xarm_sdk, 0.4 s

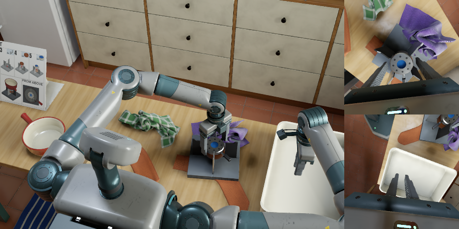R 434 -502 257, 0 0 -100, 98 20 0, 22. L 568 -172 100, 0 1 -100, 84 -55 0, 100. Base. Camera -482 -419 1522, 61 25 -75, 32 -95 -5
right.set_servo_cartesian([434.0, -501.5, 257.4, -180.0, 0.0, 101.3])
right.set_gripper_position(145)
left.set_servo_cartesian([567.9, -172.2, 100.4, -179.8, -0.3, 56.7])
left.set_gripper_position(666)
base.move(0.0, 0.0, 0.0)

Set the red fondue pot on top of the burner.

right.set_servo_cartesian([433.9, -501.5, 257.4, -180.0, 0.0, 101.3])
left.set_servo_cartesian([564.2, -161.9, 155.9, -179.7, -0.4, 58.2])
base.move(0.1, -0.1, 0.0)
